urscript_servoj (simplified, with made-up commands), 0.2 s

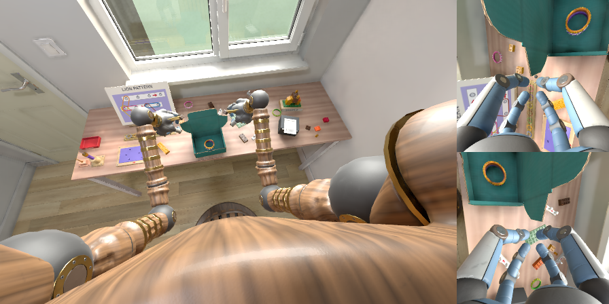R joints -32 6 35 115 11 -95 42, 660 -185 946, 42 22 -88, 70 -69 17, 27, tips 0 -23 177, 23 0 177, 0 23 177, -22 0 177. L joints -5 8 5 111 12 -93 45, 682 173 941, 42 -22 -88, -71 -68 -17, 28, tips 0 24 179, 24 0 179, 0 -24 179, -24 0 179. Torso joints 488. Base. Camera 94 -14 1711, 42 -9 -90, -22 -98 0
right: servoj([-0.5599, 0.1033, 0.6091, 2.0129, 0.1898, -1.6587, 0.7368])
right: rq_move(220)
right: set_thumb([0.000, -0.023, 0.177])
right: set_index([0.023, 0.000, 0.177])
right: set_middle([0.000, 0.023, 0.177])
right: set_ring([-0.022, 0.000, 0.177])
left: servoj([-0.0899, 0.1314, 0.0855, 1.9434, 0.2099, -1.6276, 0.7814])
left: rq_move(218)
left: set_thumb([0.000, 0.024, 0.179])
left: set_index([0.024, 0.000, 0.179])
left: set_middle([0.000, -0.024, 0.179])
left: set_ring([-0.024, 0.000, 0.179])
set_torso([0.488])
set_base([0.000, 0.000, 0.0000])

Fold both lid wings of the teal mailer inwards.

right: servoj([-0.6224, 0.1378, 0.6808, 1.9701, 0.1657, -1.6354, 0.7113])
right: set_thumb([0.000, -0.023, 0.178])
right: set_index([0.021, 0.000, 0.177])
right: set_middle([0.000, 0.022, 0.177])
right: set_ring([-0.020, 0.000, 0.177])
left: servoj([-0.0901, 0.1312, 0.0855, 1.9476, 0.2100, -1.6309, 0.7822])
set_torso([0.487])
set_base([0.000, 0.000, -0.0003])
